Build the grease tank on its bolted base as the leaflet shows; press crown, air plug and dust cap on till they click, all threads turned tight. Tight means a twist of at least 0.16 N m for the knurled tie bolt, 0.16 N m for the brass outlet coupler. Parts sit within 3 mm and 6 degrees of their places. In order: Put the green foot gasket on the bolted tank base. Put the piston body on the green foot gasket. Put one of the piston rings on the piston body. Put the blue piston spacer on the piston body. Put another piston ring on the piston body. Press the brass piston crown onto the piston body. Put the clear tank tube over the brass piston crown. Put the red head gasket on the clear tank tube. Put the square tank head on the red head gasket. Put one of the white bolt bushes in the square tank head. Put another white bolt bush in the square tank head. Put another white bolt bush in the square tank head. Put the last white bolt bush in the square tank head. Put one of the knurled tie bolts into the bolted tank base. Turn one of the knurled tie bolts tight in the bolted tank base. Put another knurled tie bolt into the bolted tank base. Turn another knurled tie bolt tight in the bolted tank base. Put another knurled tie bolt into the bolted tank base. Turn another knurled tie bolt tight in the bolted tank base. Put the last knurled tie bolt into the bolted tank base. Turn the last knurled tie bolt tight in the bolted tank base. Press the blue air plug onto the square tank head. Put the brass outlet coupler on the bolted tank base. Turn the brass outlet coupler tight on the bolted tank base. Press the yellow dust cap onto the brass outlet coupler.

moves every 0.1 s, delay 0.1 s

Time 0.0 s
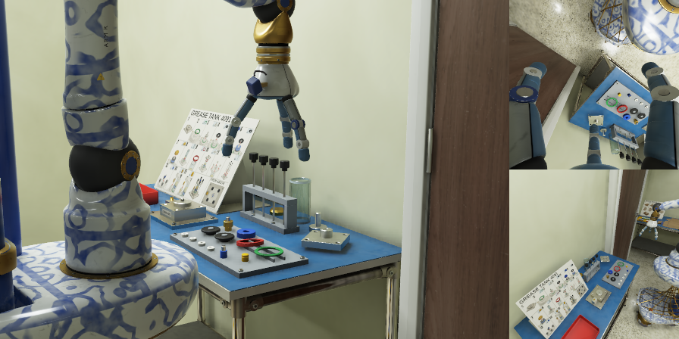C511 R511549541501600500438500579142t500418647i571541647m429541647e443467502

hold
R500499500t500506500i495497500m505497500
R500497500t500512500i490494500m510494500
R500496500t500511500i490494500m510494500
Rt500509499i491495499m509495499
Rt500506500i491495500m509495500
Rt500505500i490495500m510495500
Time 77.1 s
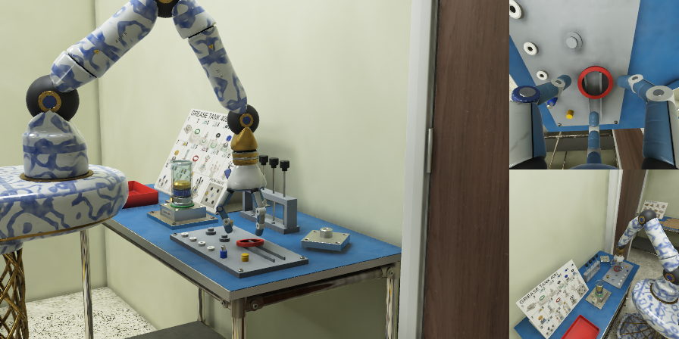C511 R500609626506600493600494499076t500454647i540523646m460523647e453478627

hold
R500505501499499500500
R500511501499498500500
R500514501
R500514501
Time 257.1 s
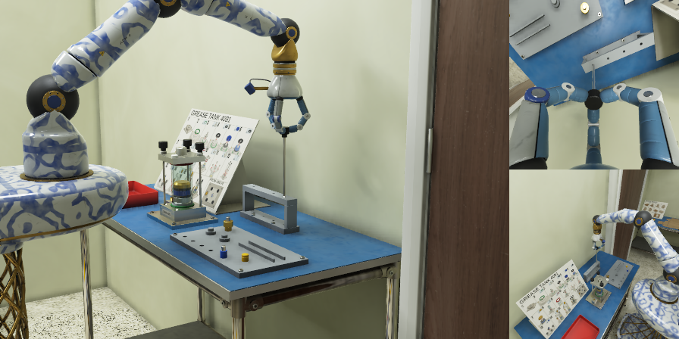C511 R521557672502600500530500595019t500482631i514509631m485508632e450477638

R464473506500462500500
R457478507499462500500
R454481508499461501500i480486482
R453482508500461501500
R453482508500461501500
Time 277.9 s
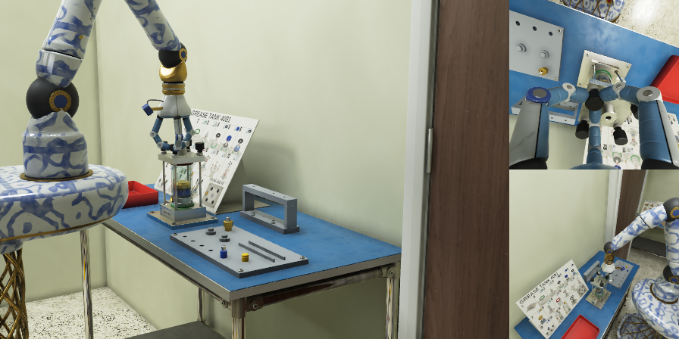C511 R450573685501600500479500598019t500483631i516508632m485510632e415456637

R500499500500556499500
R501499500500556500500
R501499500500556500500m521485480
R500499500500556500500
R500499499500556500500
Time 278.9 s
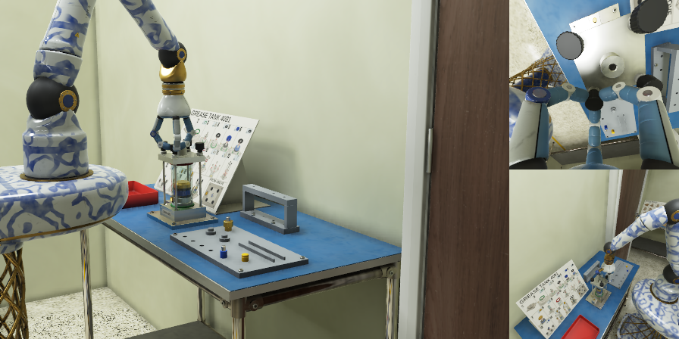C511 R450573685501600500593499462019t500483631i516508632m485510632e409455641

R500499499500556499500
R500499499500556499500
R500499499500556500500
R500499499500555500500
R500499499499552499500
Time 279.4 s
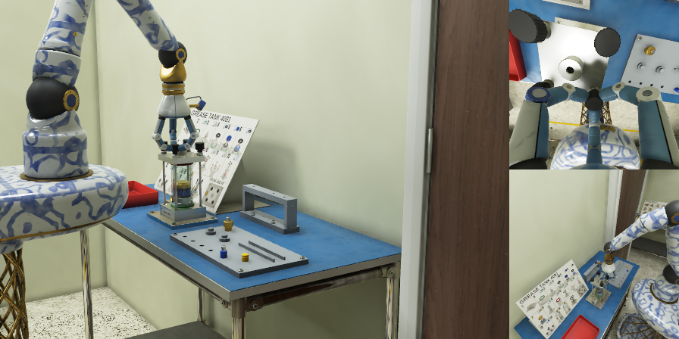C511 R450573685501600500510500401019t500483631i515507632m485509632e407456643

R500499499499532499500i475491479m521484479
R500499499500510500500
Rt500514491i477492482m519485482
R500499499500500500500t500511493i480494486m516487486
Rt500513491i478493483m518486483
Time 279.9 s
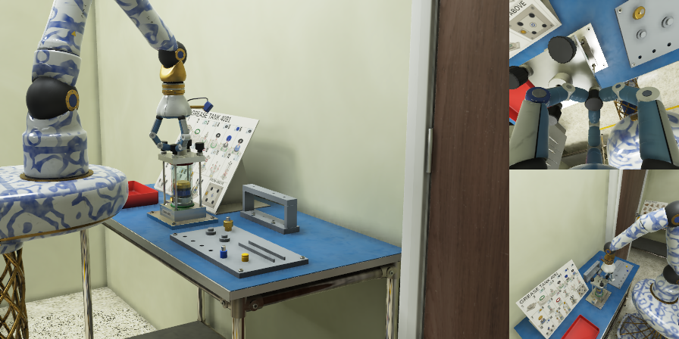C511 R450573685501600500461500408019t500483631i515508632m485509632e405456645

Rt500510493i483493487m515488487
Rt500504498i493498496m506496496
R500500500500499500500t500499500i501500500m500501500
R500500500500498500500t500499500i501501500m499501500
R500500500500496500500t500498500i502501500m499501500
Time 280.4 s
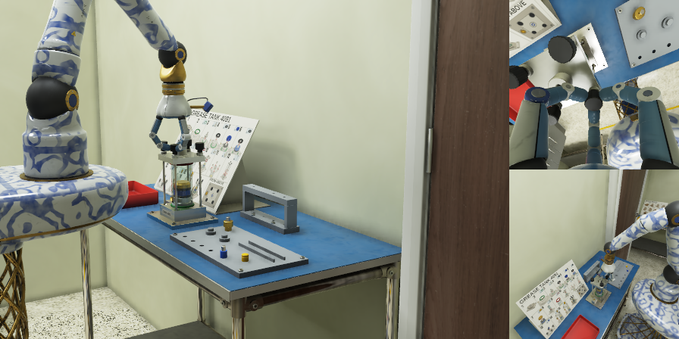C511 R450573685501600500462500408021t500481632i516508633m484509632e405456645

R500500500500486500500t500498500i502501500m498501500
R500500500500474500500t500494501i506503500m496503500
R500500500500461500500t500495500i505504500m495503500
R500500500500450500500t500497500m497502500
R500500500500446501500t500499500
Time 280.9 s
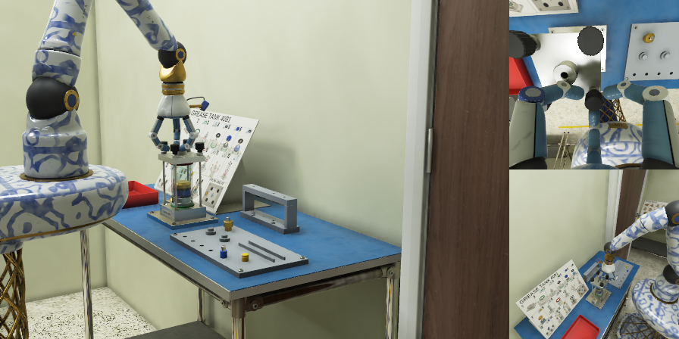C511 R450573685501600500501500400031t500476632i521511633m480512632e406456644

R500500500500444501500
R500500500500445500500
R500500500500444500500
R500500500500445500500
R500499500500444501500
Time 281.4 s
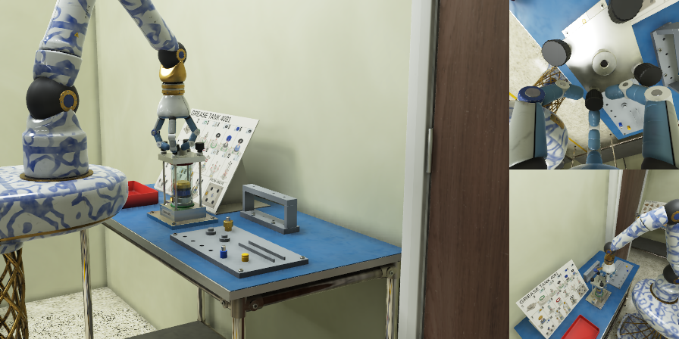C511 R450573685501600500593499462035t500475632i522513633m479513633e409455641

R500499500500445501500
R501500500500445500500
R500500500500445500500
R500500500500445500500
R500500500500445500500
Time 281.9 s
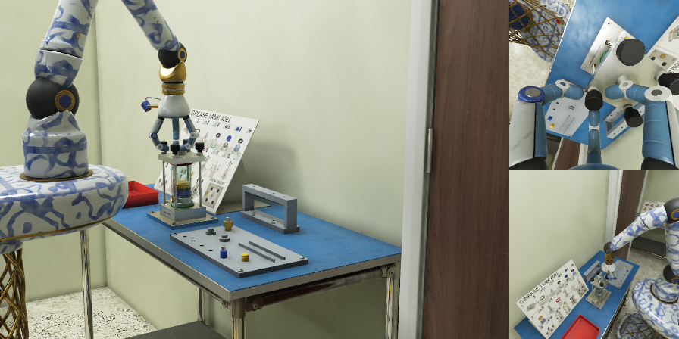C511 R450573685501600500578499563035t500475632i522513633m479513633e412455639

R500500500500444501500
R500500500500444501500
R500499499500444500500
R500499499500445500500
R500500500500445500500
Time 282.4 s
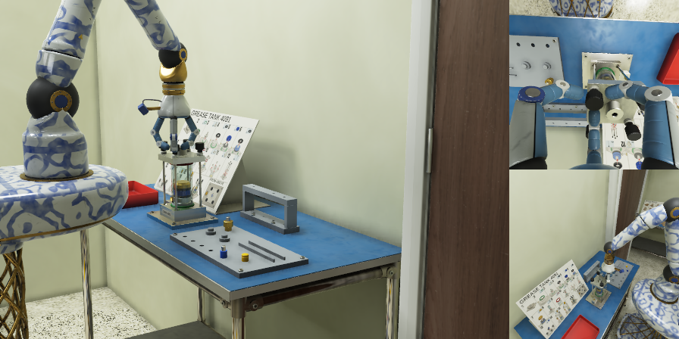C511 R450573685501600500481500598035t500475632i522513633m479513633e415456637

R500500500500445500500
R500500500500445500500
R500500500500444500500
R500499500500444500500
R500499500500445500500
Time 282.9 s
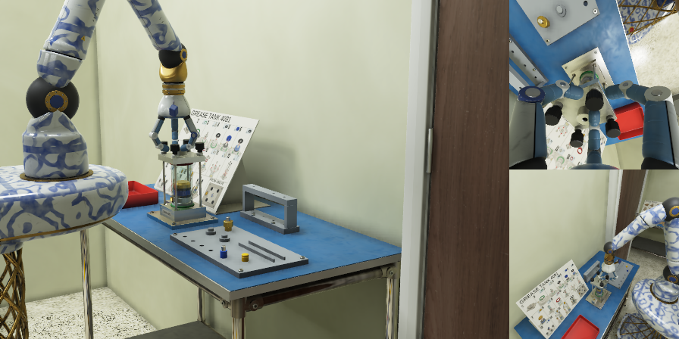C511 R450573685501600500405501530035t500475632i522513633m479513633e418456634

R500500500500448500500
R500500500500468500500
hold
R500500500500499500500
R500500500
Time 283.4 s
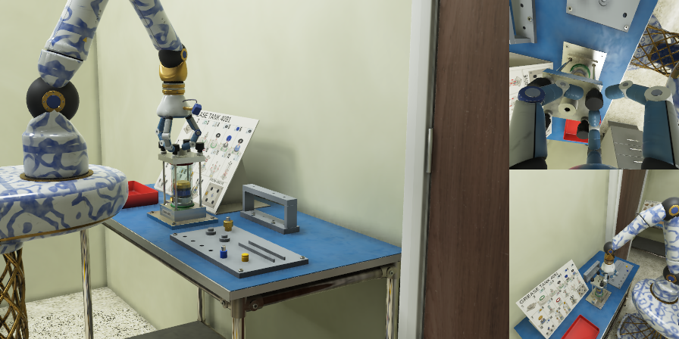C511 R450573685501600499405501470035t500475632i522513633m479513633e421457632

Rt500503500i497498500m502498500
Rt500506500i496497500m504497500
Ri496497500
Rt500504500i495497500m504498500
R500499500500501500500t500503500i495498500m504498500
R500499500500502500500t500500501i495498500m504498500
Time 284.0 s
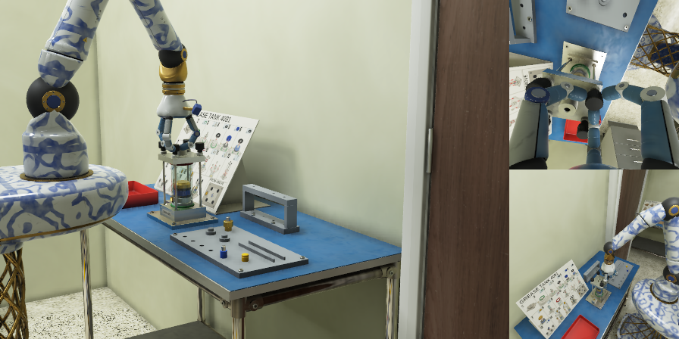C511 R450573685501600499404501470025t500480632i519510633m482510633e421457632

R500500500500504500500t500501498i495497497m505498497
R500500500500511500500t500509493i486492489m514492489
R500500500500522500500t500516488i479488480m521488481
R500500500500537500500t500512492i481490485m517489486
R500499500500550500500t500511493i482491486m516489487
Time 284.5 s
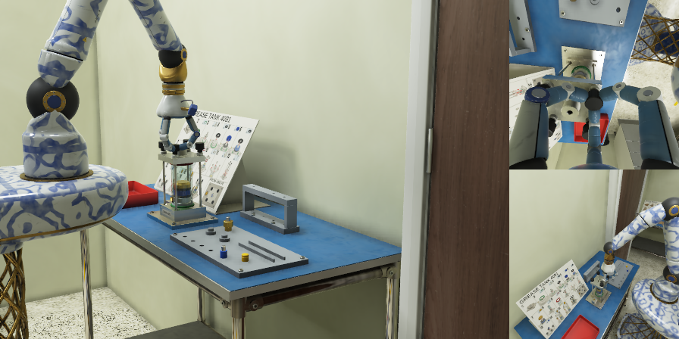C511 R450573685501600499401501490019t500482631i516508632m485509632e420456633

R500499499500555500500t500513492i479491484m517488485
R500499499500555500500t500515490i477490481m519487482
R500499499500556500500i476489480m520486481
R500499500500556500500
R500499500500556500500
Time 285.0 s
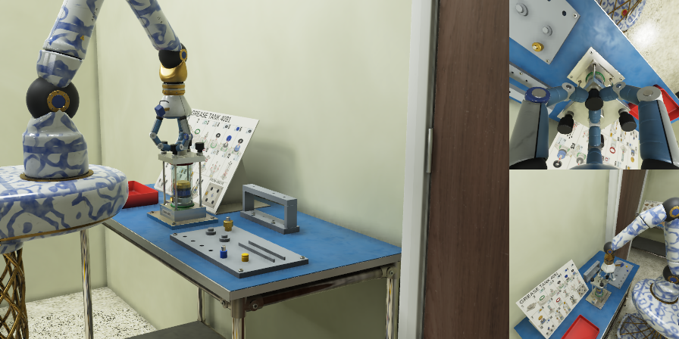C511 R450573685501600500439501580019t500482631i516508632m486510632e416456635

R500499499500555500500
R500499499500556500500
R500499500500557500500
R500499500500557500500
R500499500500556499500
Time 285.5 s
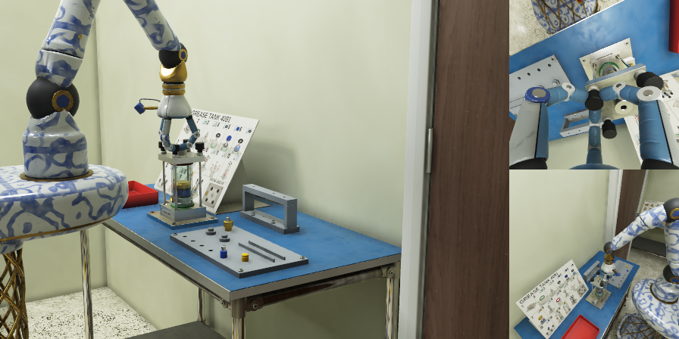C511 R450573685501600500532500595019t500482631i516507632m486509632e413456638

R500499500500555499500
R500499500500556500500
R500499500500556500500i476490480m520485481
R500499500500555499500
R500499500500556499500
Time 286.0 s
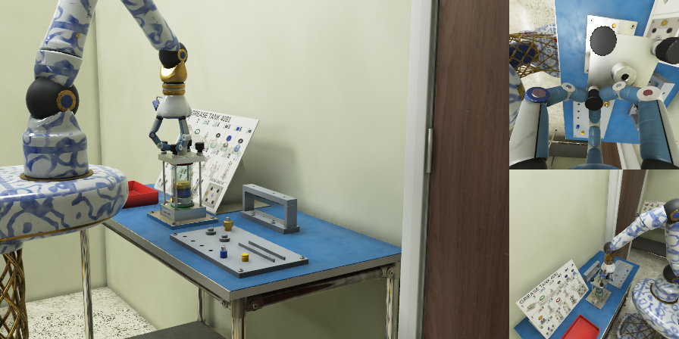C511 R450573685501600500600499505019t500482631i516507632m486509632e411455640

R500499500500556500500
R500499500500556500500
R500499500500556499500
R501499500500555499500m519484481
R501499500500556499500
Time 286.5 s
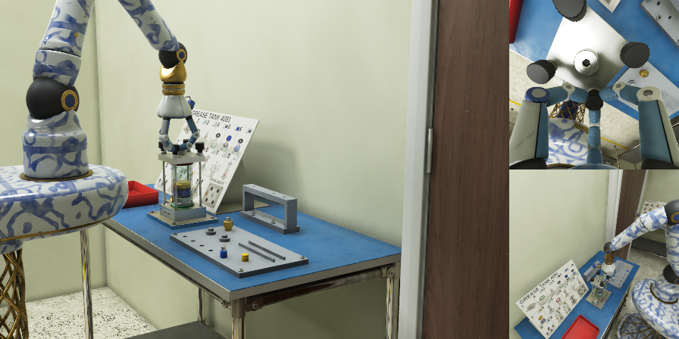C511 R450573685501600500551500414019t500482631i516507632m486509632e408456643

R501499500500556499500
R501499500500552500500
R501499500500532500500
hold
hold
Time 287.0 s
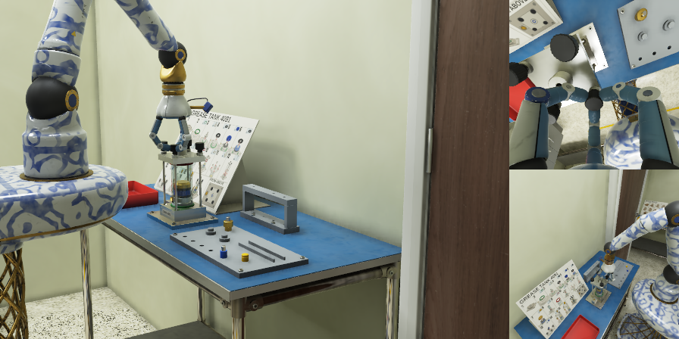C511 R450573685501600500465500406019t500482631i516508632m485509632e405456645

R501499500500500500500
Rt500512492i481492485m516488486
Rt500504498i493497496m506495496
Rt500499500i500500501m500500501
R501500500499497500500t500498500i501501500m499500500
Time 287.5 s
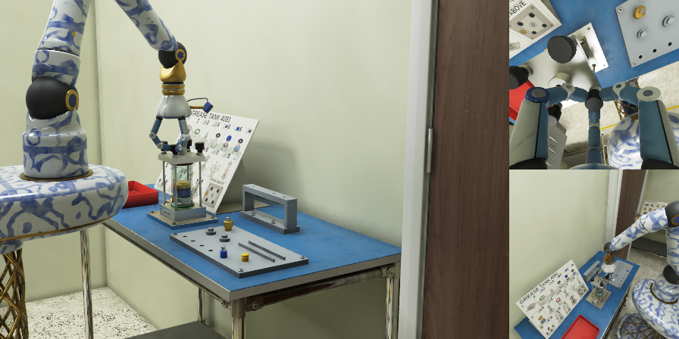C511 R450573685501600500461501408019t500482631i516508632m485509632e405456645

R500500500499494500500t500498500i502501500m499501500
R500500500500486500500t500498499i502501499m499501499
R500500500500475500500t500495500i505503499m496503499
R500500499500461500500t500496501i505503500m495503500
R500500500500450501500t500497501i503503500
